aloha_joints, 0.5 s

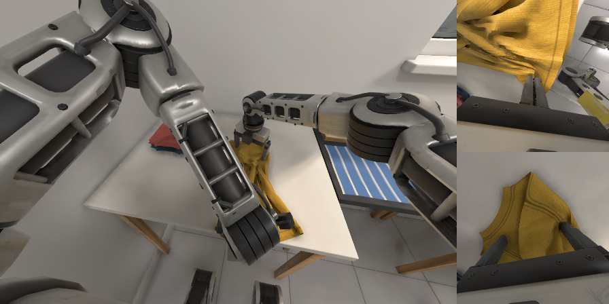R joints 89 -4 -113 46 -78 71 -105, 563 2 17, 8 -2 -100, -44 -90 -2, 110. L joints 109 -6 -123 130 72 -71 53, 271 23 25, 36 12 -92, -93 -6 -37, 2. Torso joints 302. Base. Camera 120 14 438, 70 12 -70, 17 -99 0
[1.901, -0.106, -2.153, 2.261, 1.248, -1.246, 0.920, 0.02, 1.559, -0.063, -1.980, 0.806, -1.363, 1.235, -1.838, 1.00, 0.302, 0.000, 0.000, 0.000]

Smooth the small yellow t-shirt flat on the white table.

[1.915, -0.018, -2.140, 2.269, 1.298, -1.220, 0.898, 0.00, 1.554, -0.057, -1.980, 0.812, -1.365, 1.221, -1.835, 1.00, 0.302, 0.000, 0.000, 0.000]
